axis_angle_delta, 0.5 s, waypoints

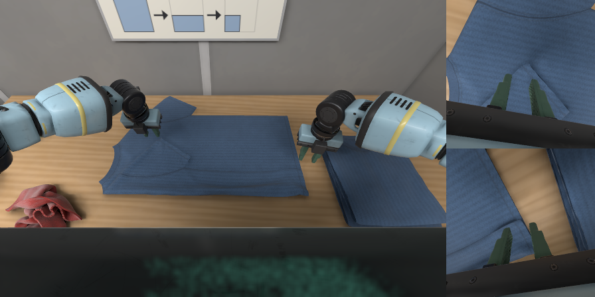R 489 -275 878, 0 1 -100, -24 -97 -1, 30. L 598 254 875, 25 0 -97, -1 -100 0, 30. Base. Head 0 52. Camera 93 0 1431, 62 0 -79, 0 -100 0

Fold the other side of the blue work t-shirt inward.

right position: 0.0 0.1 0.7; rotation: -0.02 0.01 1.00 3.3
left position: 0.1 0.2 0.7; rotation: -0.14 -0.99 -0.07 0.3
base: 0.0 0.0 0.0
